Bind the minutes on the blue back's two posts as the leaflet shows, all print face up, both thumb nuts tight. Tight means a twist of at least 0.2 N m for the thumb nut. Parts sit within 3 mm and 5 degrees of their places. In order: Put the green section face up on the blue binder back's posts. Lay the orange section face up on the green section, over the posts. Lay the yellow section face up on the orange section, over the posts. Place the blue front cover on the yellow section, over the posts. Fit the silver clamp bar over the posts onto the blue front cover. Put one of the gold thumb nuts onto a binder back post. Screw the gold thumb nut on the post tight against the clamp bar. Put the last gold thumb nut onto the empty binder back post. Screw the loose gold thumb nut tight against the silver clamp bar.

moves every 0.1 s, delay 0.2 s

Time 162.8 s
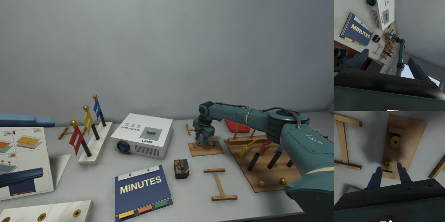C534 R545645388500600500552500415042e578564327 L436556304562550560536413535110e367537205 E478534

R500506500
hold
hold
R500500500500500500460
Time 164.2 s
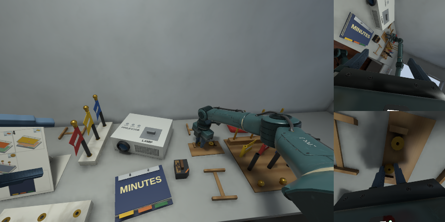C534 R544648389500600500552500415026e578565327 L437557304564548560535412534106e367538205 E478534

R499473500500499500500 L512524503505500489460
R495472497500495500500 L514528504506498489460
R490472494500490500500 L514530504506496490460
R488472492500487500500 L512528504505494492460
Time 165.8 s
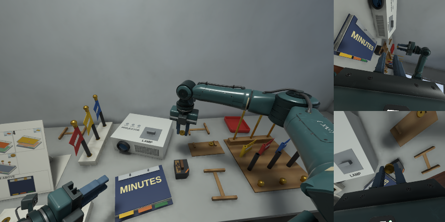C534 R512611367500600500598500478026e577550331 L454602311548535580537409518021e368553231 E478534

R460500474500482500500 L505517501500500513500
R460500474500482500500 L505516501501501513500
R461500474499482500500 L505515502501501513500
R461501475500482500500 L504515502500500513500
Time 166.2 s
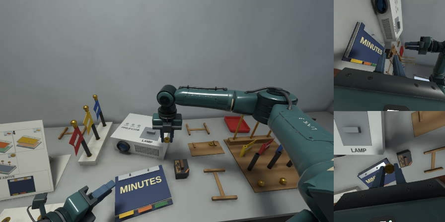C534 R495611356500600500600500507026e566550334 L456609312541543580554418517021e371553241 E478534

R464504477500482500500 L504516501500500513500e510505521
R466508478500481500500 L505516501500501513500e511508519
R469513480500481501500 L505516501500501513500e512507520
R474519483500482501500 L504516502499499511500e514507521
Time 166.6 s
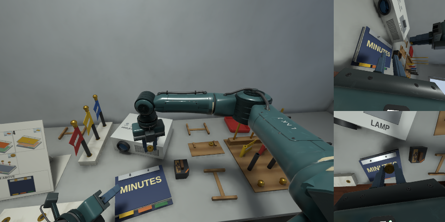C534 R478613346501600500594499535026e552551335 L458617312532550580570430516021e376555251 E478534

R478525486500482500500 L505518502498496509500
R481528488500483500500 L505519501497494506500
R483529490500484500500 L503521501498494503500
R486527492501485500500 L502522501499495501500
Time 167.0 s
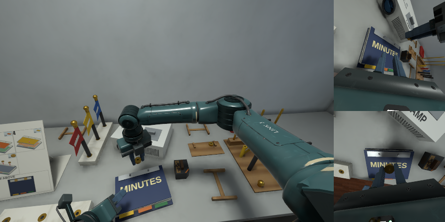C534 R468623339500600500581500559026e542557334 L460624313521556580578441521021e382560260 E478534

R489523493501487501500 L501520500
R491518494500490501500 L500516500
R493513495500493500500 L500512500
R496509497500495500500 L500509500e500508496
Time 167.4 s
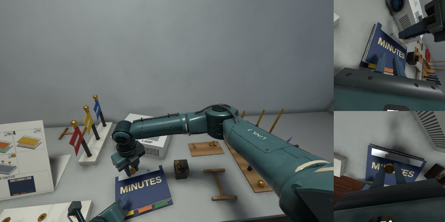C534 R463633335500600500567500574026e536562332 L461633313517557580578442525021e385567261 E478534

R497504499500497500500 Le498508493
R499502500 L500502499
hold
L500500500
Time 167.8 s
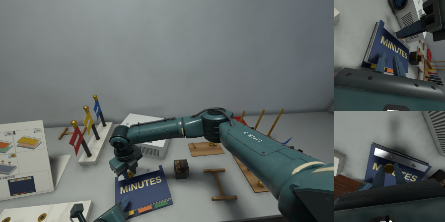C534 R461636335500600500563500577026e535563331 L461636313517557580577442525021e385570259 E478534

hold
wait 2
R497500507
R494502514
R494504512
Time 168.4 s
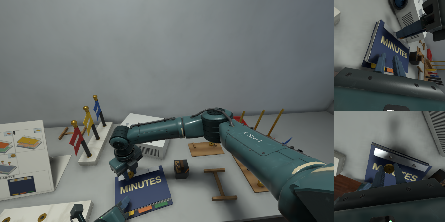C534 R461636335500600500564500577026e534563331 L461636313517557580578442525021e385570259 E478534

R496507507
R499507503
R500507501
R500506500
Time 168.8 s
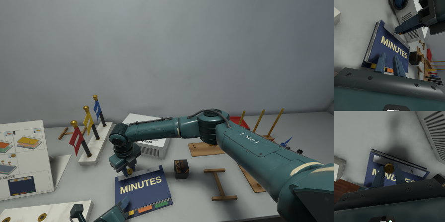C534 R459638339500600500564500577026e532564331 L461636313517557580578442525021e385570259 E478534

R500505500
R500503500e498497501
Re499497501
hold
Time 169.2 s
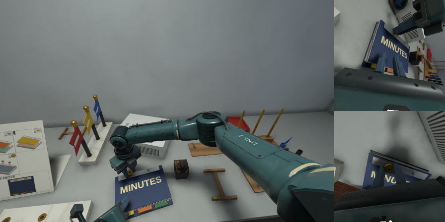C534 R459640340500600500564500577026e531566330 L461636313517557580578442525021e385570259 E478534

hold
R500502500 L500502500
R500503500 L500504500
R500503500 L500505500
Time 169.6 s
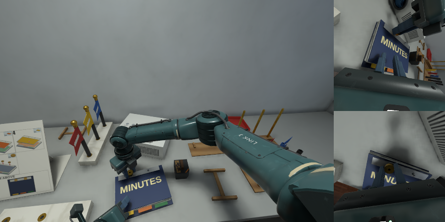C534 R459641340500600500564500577026e531565330 L461635313517557580578442525021e385569259 E478534

R500503500 L500505500
L500506500
R500502500500504500500 L500506500
R500502500500523500500 L500505500
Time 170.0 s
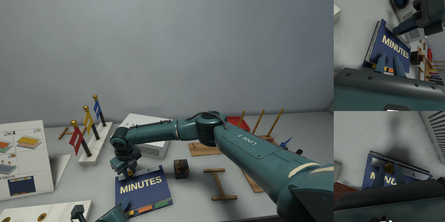C534 R459642340500600500564500577026e531565330 L461637313517557580577442525021e386571259 E478534

R500502500500544500500 L500504500499500500500
R500502500499553500500 L500504500
R500502500499555500500e501505498
R500502500499555500500
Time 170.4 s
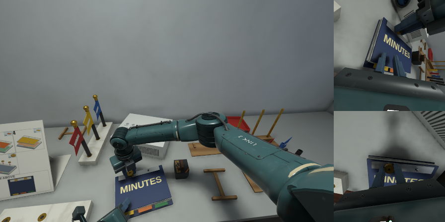C534 R459642340500600500591500542026e531567330 L461639313517557580578442525020e386572259 E478534

R500502500499556500500
R500502500499556500500
R500502500500555500500e502505498
R500502500499556500500
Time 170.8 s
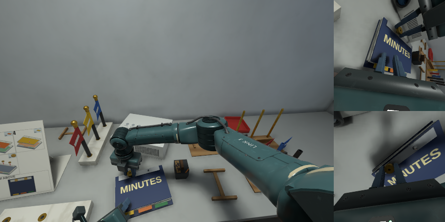C534 R459642340500600500596500472026e531569329 L461639313517557580578442525020e386572259 E478534

R501502500499556501500
R501502500500555500500
R501502500499555500500e500506498
R501502500499556500500
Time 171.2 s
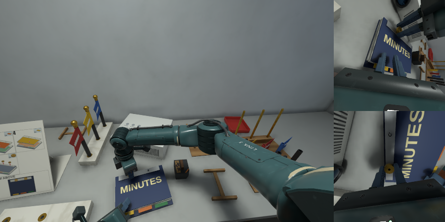C534 R459642340500600500535500406026e532573328 L461639313517557580578442525020e386572259 E478534

R501502500499556500500
R501502500499556500500
R501502500499557500500e501508496
R501502500499556500500
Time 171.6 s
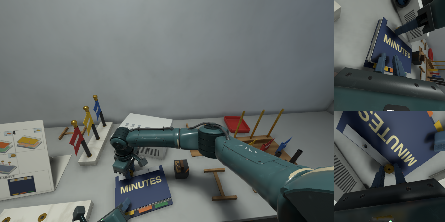C534 R459642340500600501454501411026e532576326 L461639313517557581578442525020e386572259 E478534

R501502500499556501500
R501502500499556501500
R501502500499557500500e501508495
R501502500499556500500
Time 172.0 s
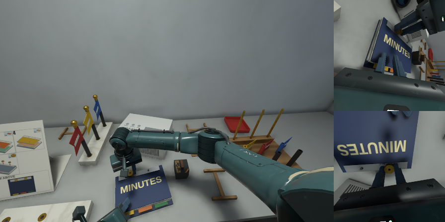C534 R459642340500600501403500474026e532580324 L461639313517557580578442525020e386572259 E478534

R501502500499556500500
R501502500499555500500
R501502500499555500500e500510493
R501502500499555500500
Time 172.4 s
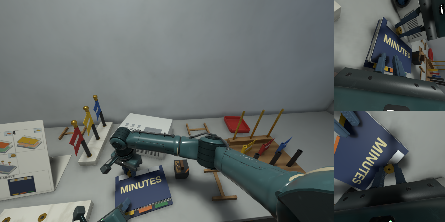C534 R459642340500600500416500555026e532584322 L461639313517557580578442525020e386572259 E478534

R501502500500552500500
R501502500500532500500
R501502500499511500500
hold
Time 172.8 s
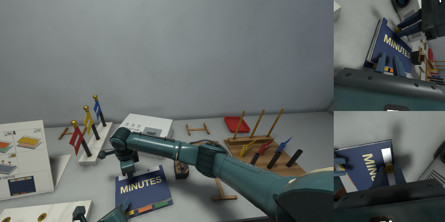C534 R459642340500600500472500596025e531587319 L461639313517557580578442525020e386572259 E478534

hold
R501502500500500500510 L499504500
R501502500500497500500 L499505500
R501502500500479499500e502494505
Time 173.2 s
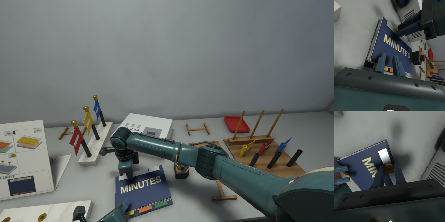C534 R459642340500600500482500598025e531588319 L461639313517557581578442525020e386572259 E478534

R500500500500458500500
R500500501500450500500
R500500501500449500500
R499500501500449500500e501489507
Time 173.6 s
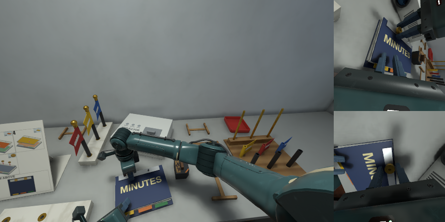C534 R459642340500600500443500582035e532585321 L461639313517557581578442525020e386572259 E478534

R499500500500448500500
R500500500501448500500
R500500500501448500500
R500500501500448500500e500489506
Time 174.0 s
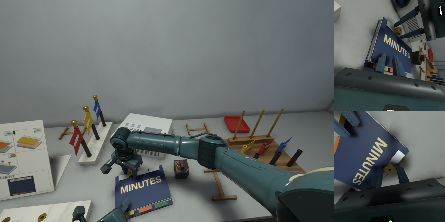C534 R459642340500600500402500519035e533581324 L461639313517557581578442525020e386572259 E478534

R500500501500448500500
R500500501501448500500
R499500500500448499500
R499500500500448499500
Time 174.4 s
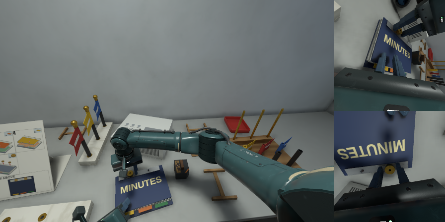C534 R459642340500600500417500444035e533577326 L461639313517557581578442525020e386572259 E478534

R499500500500448500500e500491504
R500500500501448500500
R500500500501449500500
R500501500500449500500
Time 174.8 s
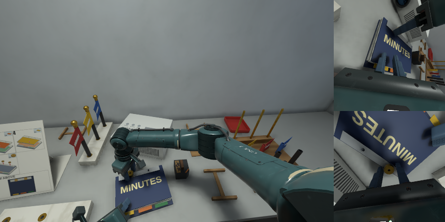C534 R459642340500600500482500402035e532574327 L461639313517557581578442525020e386572259 E478534

R500500501500448500500
R500500501500449500500e499492503
R500501500501449500500
R499500500501448500500
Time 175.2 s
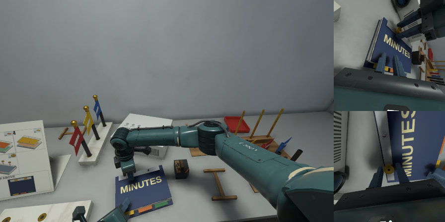C534 R459642340500600500548500412035e532572328 L461639313517557581578442525020e386572259 E478534

R499500500500447500500
R499500501500448500500e499493502
R500501501501449500500
R500500500501448500500
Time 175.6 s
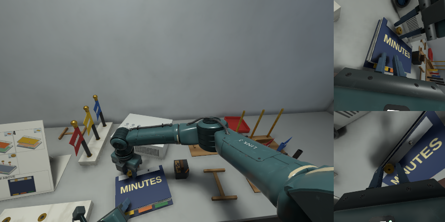C534 R459642340500600500596500473035e532569329 L461639313517557581578442525020e386572259 E478534

R500500500501448500500
R500500500501448500500e499494502
R500501500500451500500
R500500500500469500500
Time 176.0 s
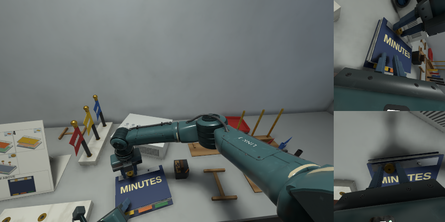C534 R459642340500600500583500556035e531566330 L461639313517557581578442525020e386572259 E478534

R500500501
hold
hold
hold
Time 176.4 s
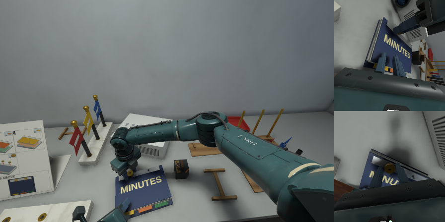C534 R459642340500600500557500582035e531566330 L461639313517557581578442525020e386572259 E478534

R500500500500500500464
R500499500500503500500
R501499501500522500500
R500499500499542500500e500501500
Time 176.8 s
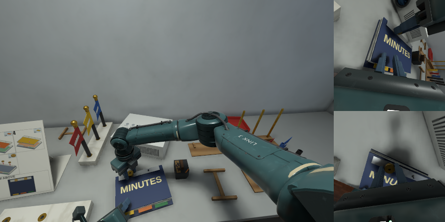C534 R459642340500600500558500581026e531566330 L461639313517557581578442525020e386572259 E478534

R500499500499550500500
R500499500499551500500
R500499501499553500500
R501499501499552500500
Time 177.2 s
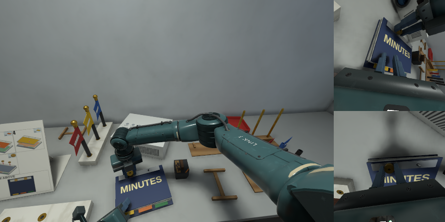C534 R459642340500600500597500525025e532567330 L461639313517557581578442524020e386572259 E478534

R501499501499551500500e502503499
R501499501500551500500
R500499500500552500500
R500499500499553500500
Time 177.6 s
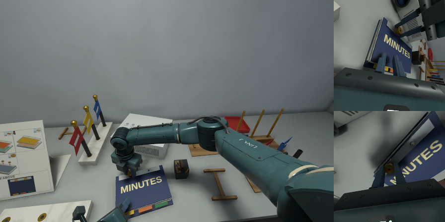C534 R459642340500600500587500450025e532570329 L461639313517557581578442524019e386572259 E478534

R500499500499551500500e501503499
R501499500499552500500
R501499500499552500500
R501499500499552500500
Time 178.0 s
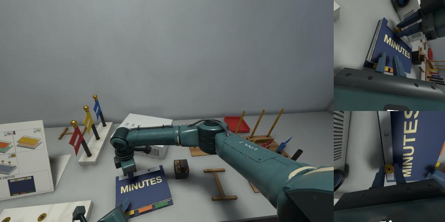C534 R459642340500600500534500406025e532571328 L461639313517557581578442524019e386572259 E478534

R500499500499551500500
R500499500499551500500e500504498
R500499499499552500500
R500499499499552500500
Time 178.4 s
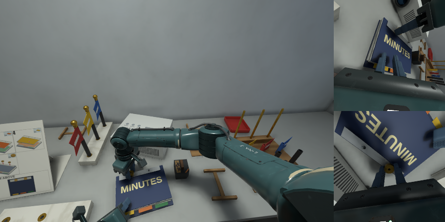C534 R459642340500600500449500414025e533575327 L461639313517557581578442524019e386572259 E478534

R500499499499552500500
R500499499499551500500
R500499499499552501500e501508496
R500499499499552501500
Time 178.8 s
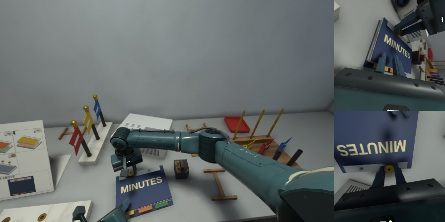C534 R459642340500600500403500475025e533579325 L461639313517557581578442524019e386572259 E478534

R500499499499551500500
R500499499499551500500e499507496
R499499499499552500500
R499500499499552500500
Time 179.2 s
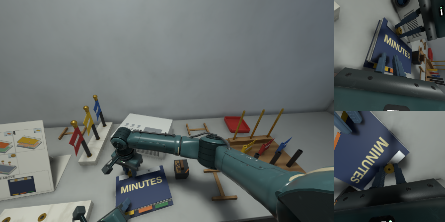C534 R460642340500600500409500542025e533582323 L461639313517557581578442524019e386572259 E478534

R499500499500553500500
R499500499500549500500e499508494
R499500500500530501500
R499500500500510501500
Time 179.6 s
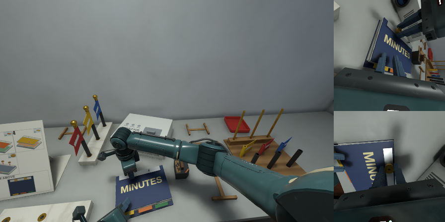C534 R459642340501600500465500594025e532586320 L461639313517557581578442524019e386572259 E478534

hold
hold
R499500500500500500511
hold
hold
